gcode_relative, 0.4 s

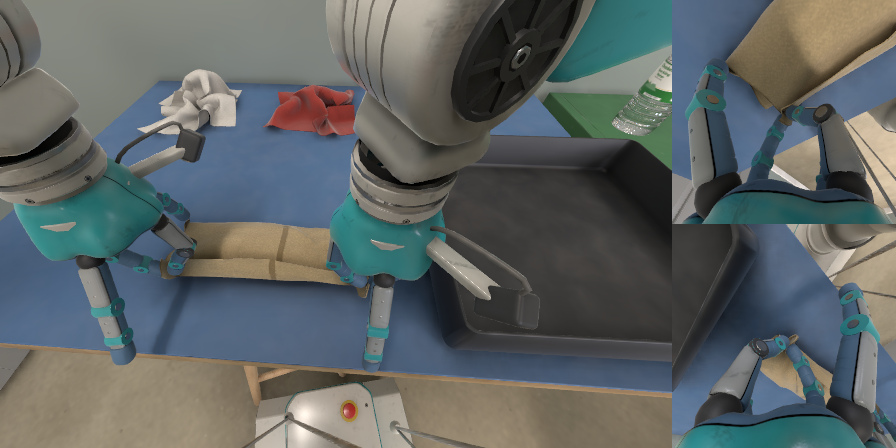R 261 -67 35, -1 0 -100, 26 97 0, 0, tips 0 -1 122, 75 0 122, 0 12 122, -84 0 118. L 310 154 34, -1 0 -100, -7 -100 0, 0, tips 0 12 122, 76 0 122, 0 0 122, -85 0 118. Base. Head -9 52. Camera 151 -11 277, 61 -9 -79, -15 -99 0

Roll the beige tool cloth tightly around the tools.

T1 G91 G1 X-3.0 Y-0.1 Z-5.2 A-0.3 B0.2 C3.1 S0.0
T2 G91 G1 X-2.8 Y1.3 Z-4.8 A-0.2 B0.2 C-4.8 S0.0
